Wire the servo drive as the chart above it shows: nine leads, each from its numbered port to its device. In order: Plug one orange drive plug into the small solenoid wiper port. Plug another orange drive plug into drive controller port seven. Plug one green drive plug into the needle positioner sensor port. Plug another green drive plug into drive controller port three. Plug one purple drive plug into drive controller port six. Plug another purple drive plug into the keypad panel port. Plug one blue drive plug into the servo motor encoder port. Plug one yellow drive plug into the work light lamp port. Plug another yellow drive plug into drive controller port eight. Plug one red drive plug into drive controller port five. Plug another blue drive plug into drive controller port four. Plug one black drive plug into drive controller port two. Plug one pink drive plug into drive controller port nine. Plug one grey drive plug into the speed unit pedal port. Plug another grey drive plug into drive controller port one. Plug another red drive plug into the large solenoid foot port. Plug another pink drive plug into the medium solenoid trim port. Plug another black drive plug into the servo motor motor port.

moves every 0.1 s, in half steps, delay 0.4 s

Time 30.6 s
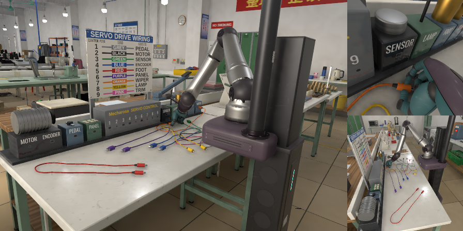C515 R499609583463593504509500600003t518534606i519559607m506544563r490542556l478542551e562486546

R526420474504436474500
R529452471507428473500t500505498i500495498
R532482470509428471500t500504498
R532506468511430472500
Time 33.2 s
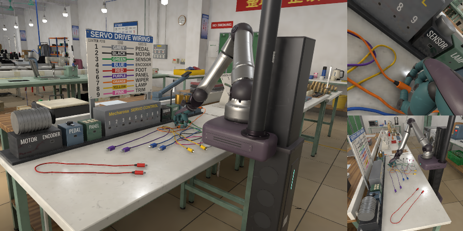C515 R511610572500600500427500568004t518533606i518559608m506545562r490543556l478542551e577483543

R501496498m500500506r500499504
R503484499t500501500m500500504r500501503l500500502
R504470501499500502500m500500503r500500502l500500502
R511460511493500508500
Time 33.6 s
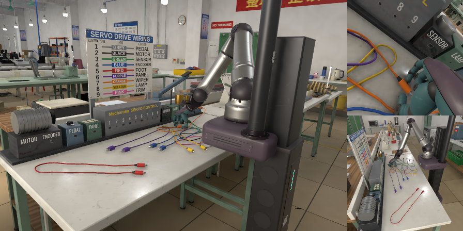C515 R511610572500600500427500568016t518525607i517568607m506543568r490542559l478541553e577483543

R522458522486500514500r500500502l500500502
R529466529480500518500r500500502
R531472530480500518500r500499501l500500501
R522484520486500514500r500499501
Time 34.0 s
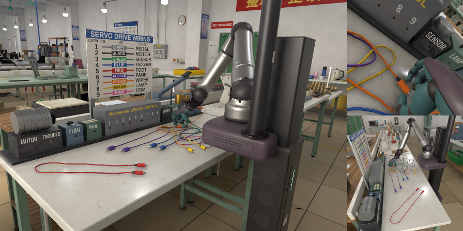C515 R512608572500600500427500568015t517526607i517568607m506543573r490542563l478540557e577481541

R513490512
Rl501499501
hold
hold
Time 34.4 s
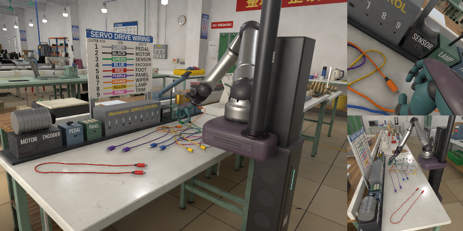C515 R515603576492599491427500568015t517526607i517568607m506543574r490541566l478540559e588481539

R500488496499514502500
R499474493499532502500
R496458490497552503500
R494448487497566503500
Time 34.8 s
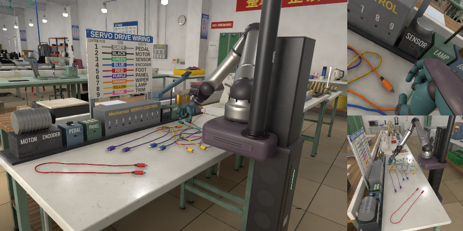C515 R516601577488599487427500568015t517526607i517568607m506543574r490540566l479539560e592483539

R493446484499574504500
R491448484499578504500e395430413
R493460484500580504500
R493474486500582504500
